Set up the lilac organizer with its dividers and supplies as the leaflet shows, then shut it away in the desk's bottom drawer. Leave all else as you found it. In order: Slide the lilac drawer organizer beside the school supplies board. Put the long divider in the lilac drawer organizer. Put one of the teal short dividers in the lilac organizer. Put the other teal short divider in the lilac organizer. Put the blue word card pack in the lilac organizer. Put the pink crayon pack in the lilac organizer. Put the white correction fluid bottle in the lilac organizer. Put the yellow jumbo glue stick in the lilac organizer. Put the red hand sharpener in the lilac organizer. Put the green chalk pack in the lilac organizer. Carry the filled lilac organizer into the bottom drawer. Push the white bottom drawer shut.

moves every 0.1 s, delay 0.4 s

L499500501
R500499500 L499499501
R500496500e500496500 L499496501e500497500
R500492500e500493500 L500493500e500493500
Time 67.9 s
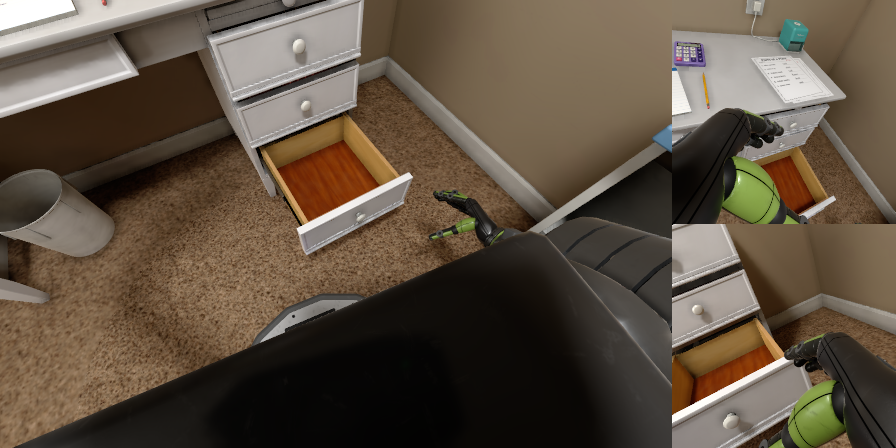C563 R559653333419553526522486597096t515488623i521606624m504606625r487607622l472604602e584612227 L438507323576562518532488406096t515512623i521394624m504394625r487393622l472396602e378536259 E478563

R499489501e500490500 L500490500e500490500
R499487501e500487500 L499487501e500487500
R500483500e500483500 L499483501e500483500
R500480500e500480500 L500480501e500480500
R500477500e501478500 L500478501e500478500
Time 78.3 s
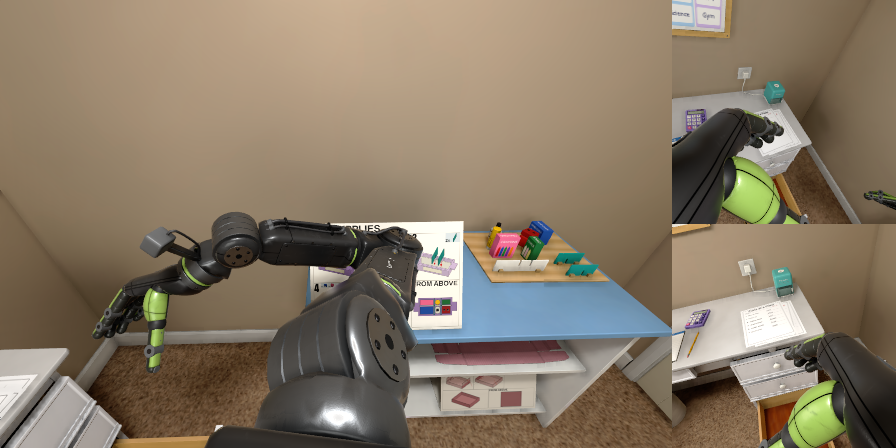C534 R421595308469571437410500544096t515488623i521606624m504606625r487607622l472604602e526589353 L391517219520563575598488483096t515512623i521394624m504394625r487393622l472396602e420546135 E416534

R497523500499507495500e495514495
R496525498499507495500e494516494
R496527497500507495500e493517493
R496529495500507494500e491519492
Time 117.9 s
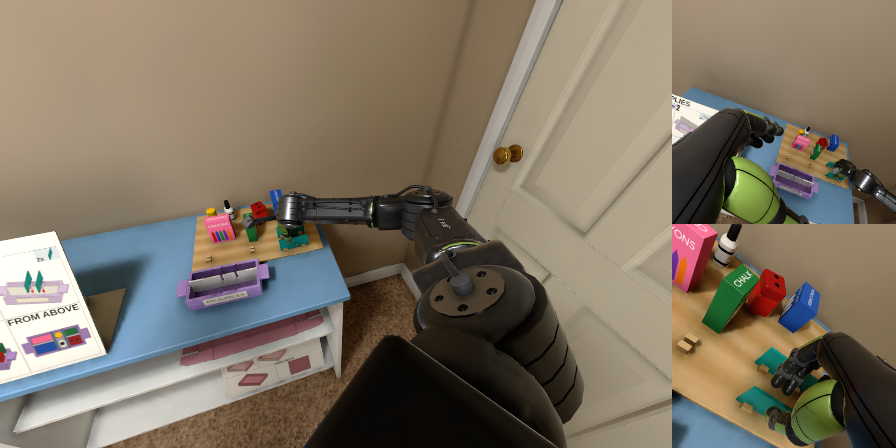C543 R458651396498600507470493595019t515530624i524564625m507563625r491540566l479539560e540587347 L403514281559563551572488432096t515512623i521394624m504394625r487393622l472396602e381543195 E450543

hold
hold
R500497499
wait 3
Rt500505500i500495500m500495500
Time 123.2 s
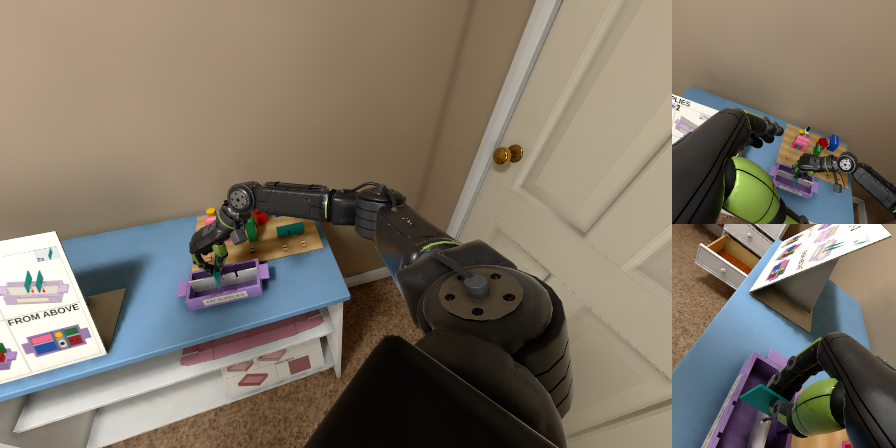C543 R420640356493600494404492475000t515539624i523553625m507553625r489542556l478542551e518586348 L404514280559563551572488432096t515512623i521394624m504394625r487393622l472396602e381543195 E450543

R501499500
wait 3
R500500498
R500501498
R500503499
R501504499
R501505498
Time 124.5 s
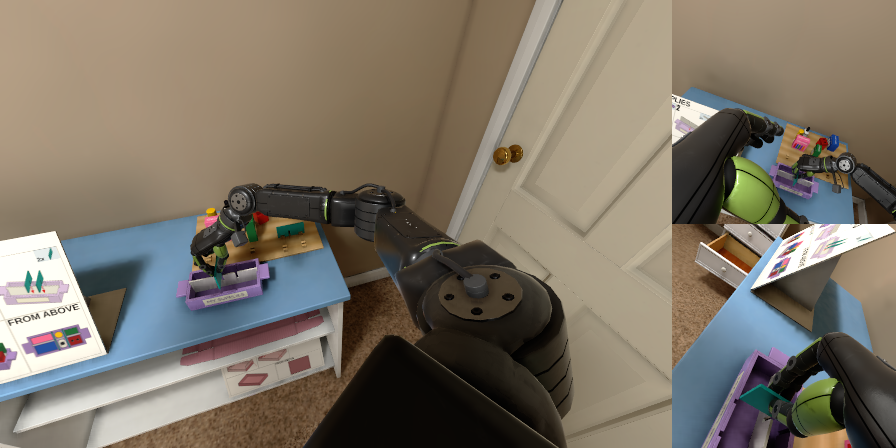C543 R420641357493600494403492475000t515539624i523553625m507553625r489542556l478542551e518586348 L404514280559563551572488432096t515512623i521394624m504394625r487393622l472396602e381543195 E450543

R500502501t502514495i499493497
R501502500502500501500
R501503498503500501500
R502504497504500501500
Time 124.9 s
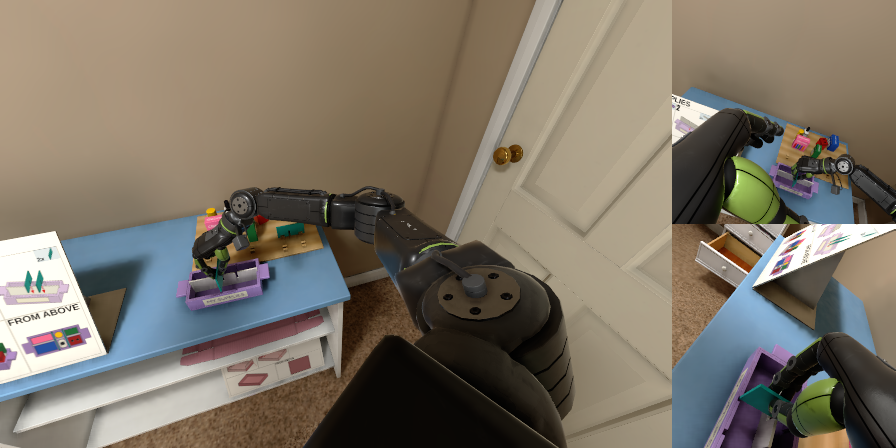C543 R420644356493600494404492475000t515539624i523553625m507553625r489542556l478542551e518588347 L404514280559563551572488432096t515512623i521394624m504394625r487393622l472396602e381543195 E450543

R502503496504500501500
R501501497
hold
hold
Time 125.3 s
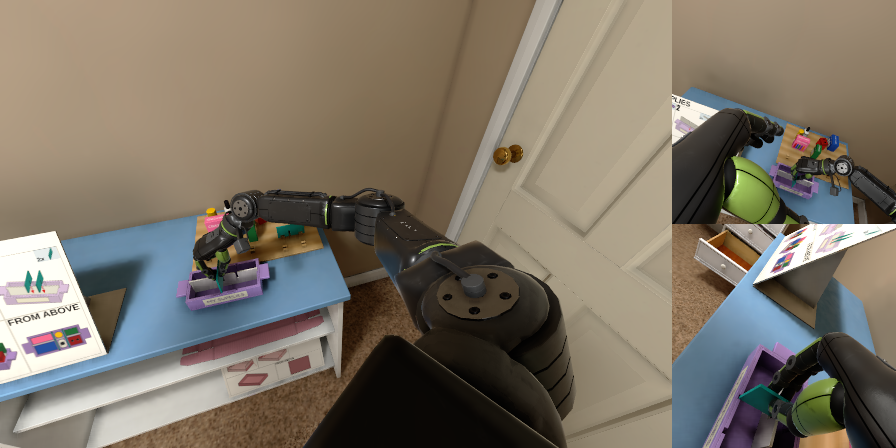C543 R420645357492600497404492475000t515539624i524553625m507553625r489542556l478542551e518588347 L404514280559562551572488432096t515512623i521394624m504394625r487393622l472396602e381543195 E450543

R501503499501500500500
R502508499502500500500
R502510499
R501509499
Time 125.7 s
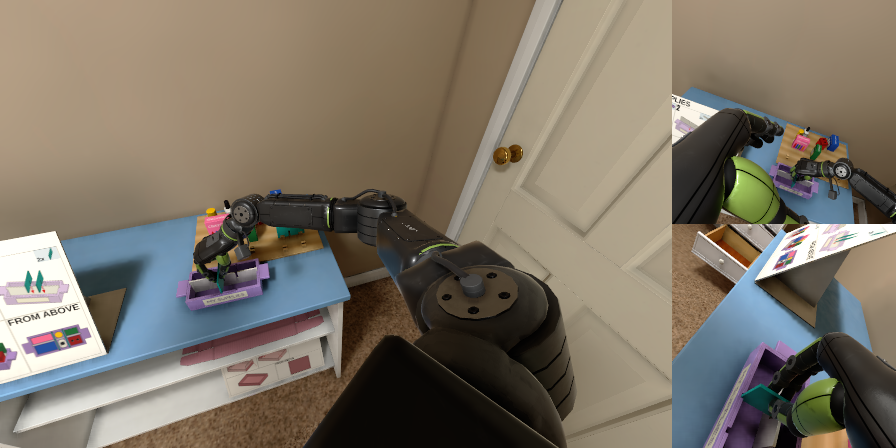C542 R420646356491600500404491475000t515539624i524553625m507553625r489542556l478542551e519589347 L404514280559563551572488432096t515512623i521394624m504394625r487393622l472396602e381543195 E450543

R501508499
R501507499
R501506500
R501504500
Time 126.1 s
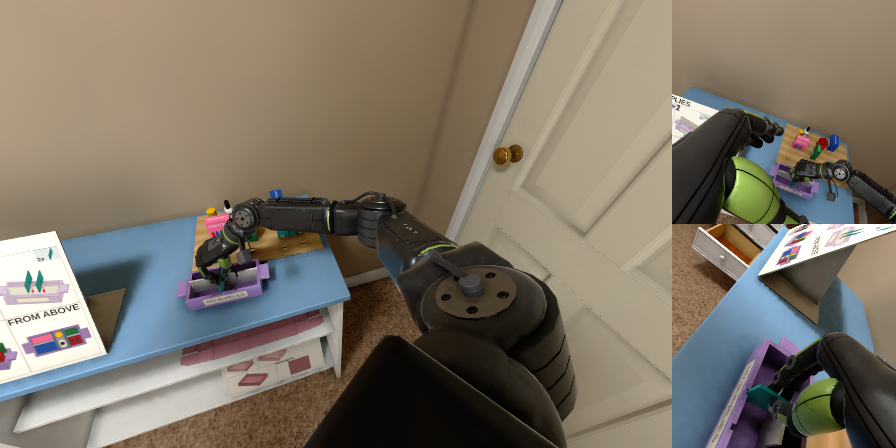C542 R420649356491600502404492474000t515539624i524553625m507553625r489542556l478542551e519590346 L404514280559562551572488432096t515512623i521394624m504394625r487393622l472396602e381543195 E450543

hold
hold
hold
Rt501507498i499497499m499496498
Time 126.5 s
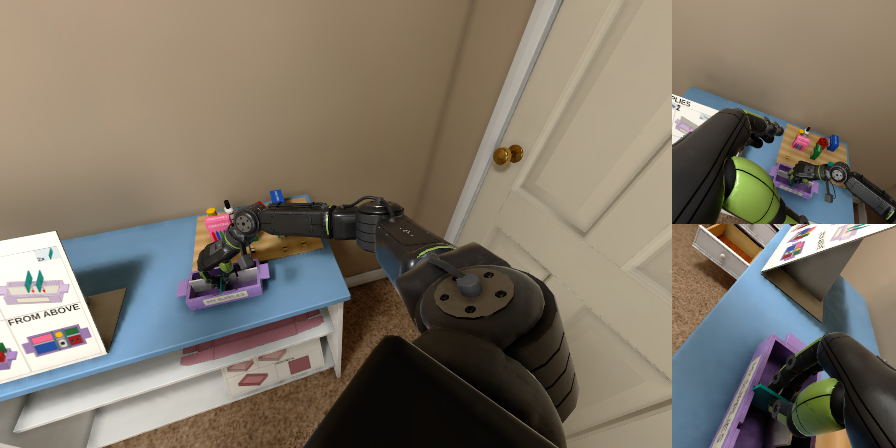C542 R420653356491600502404492474000t515539624i524553625m507553625r489542556l478542551e519592345 L404514280559562551572488432096t515512623i521394624m504394625r487393622l472396602e381543195 E450543

R502497500t500499500i500499500m500499500
R502489499t500498500i500502500m500502500e501492504
R501481500t500496500i500504500m500504500
R503474503500503501500t500492500i501510500m500510500r500499502l500499501
R508473508499508501500i500509500r501497503l500500503
R517479519498516501500t500496500i499506500m500505500r500499506l500499504
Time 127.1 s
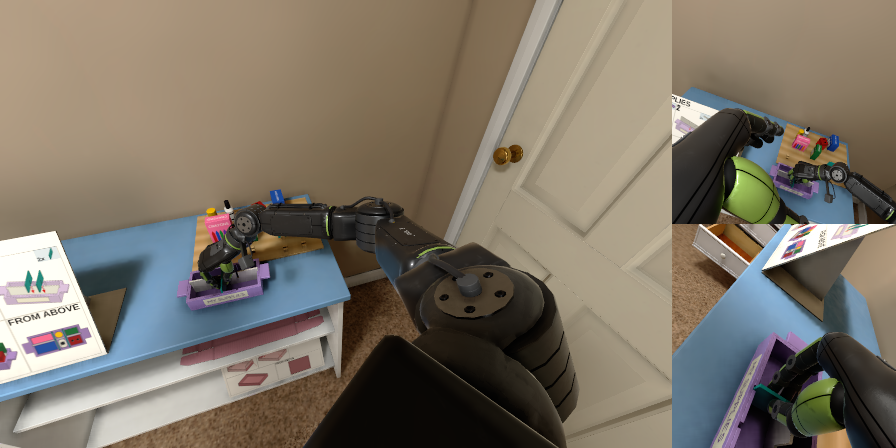C542 R420653356491600502404492474002t515537624i525554626m507554626r489542556l478542551e519592345 L404514280559562551572488432096t515512623i521394624m504394625r487393622l472396602e381543195 E450543

R524487529497522501500r500499504
R528492533496525502500i499500500r500500503l501497504
R528493534496527502500r500500502l501498503
R528494534496527502500r500500502l501499503
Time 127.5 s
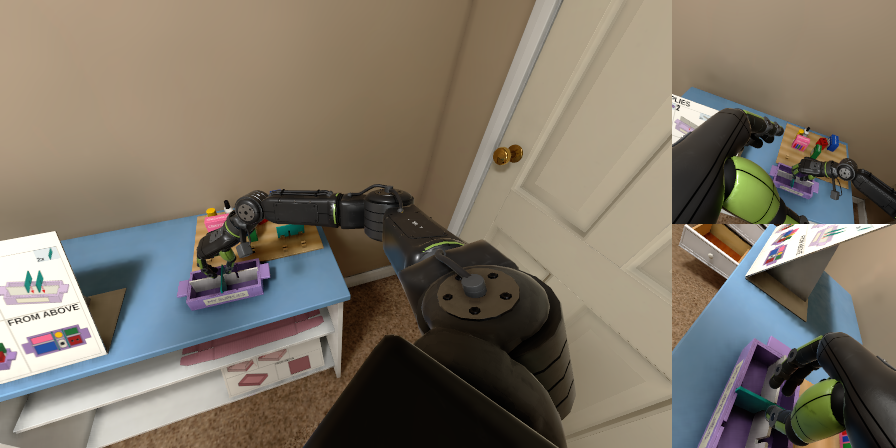C542 R422643359490600502402491483018t515530624i525563625m507563626r490540559l478541553e523586348 L404514280559562551572488432096t515512623i521394624m504394625r487393622l472396602e381543195 E450543

R527495533497526502500r500500502
R528497533497526502500r500500502l500500502
R527498533496527502500r500500502
R527498534496527501500
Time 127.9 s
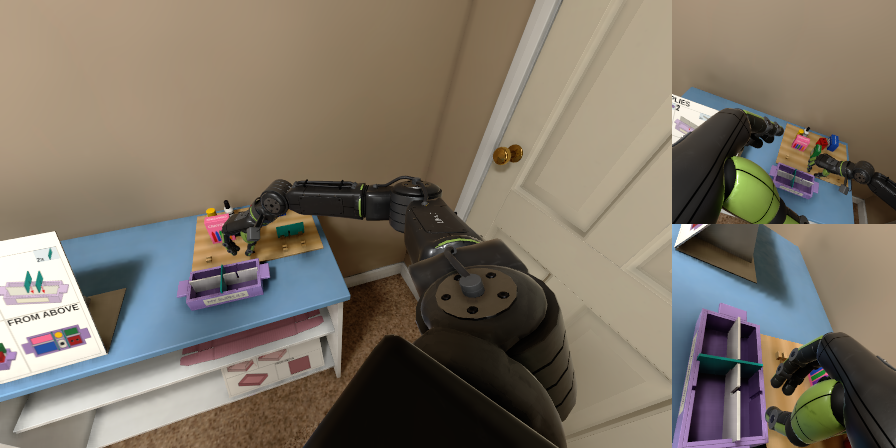C543 R434640374488599500403488522019t515530624i524563625m507564626r490540563l478539558e534583349 L404514280559563551572488432096t515512623i521394624m504394625r487393622l472396602e381543194 E450543

R528499533497526501500
R528498533497527502500l501500500
R527499532497527502500e503497500
R526498531497525501500
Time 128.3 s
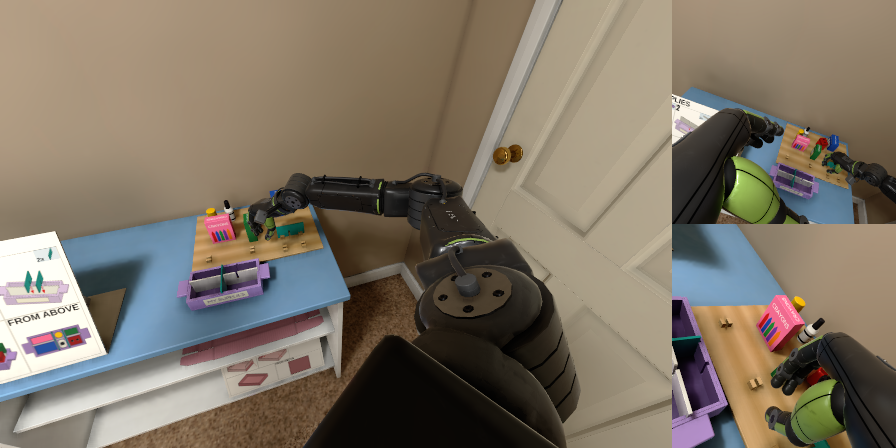C543 R445639389485599499420488558019t515530624i524563625m507564626r490540565l478539560e543581349 L403514280559563551572488432096t515512623i521394624m504394625r487393622l472396602e381543195 E450543

R524498529497523501500
R518499521498518501500
R512499513499512501500
R506498505499506500500
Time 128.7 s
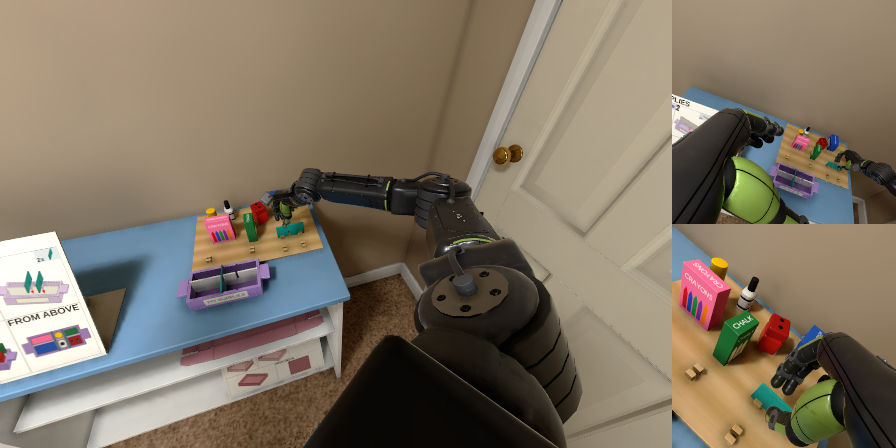C543 R457640404482598501449490585019t515530624i524563625m507564626r490540566l479539560e546581349 L404514281559563551572488432096t515512623i521394624m504394625r487393622l472396602e381543195 E450543

hold
hold
hold
hold
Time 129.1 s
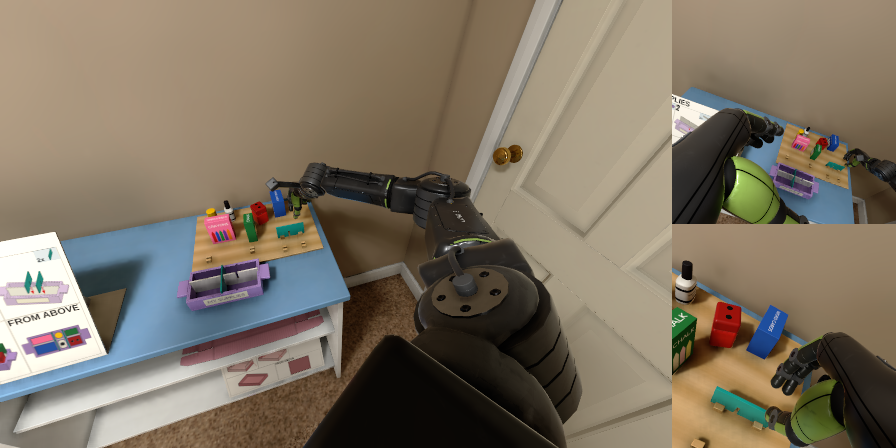C543 R464640413481598501471493595019t515530624i524563625m507564626r490540566l479539560e546581348 L403514281559563551572488432096t515512623i521394624m504394625r487393622l472396602e381543194 E450543

hold
R499498498
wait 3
R499507499
R498516499
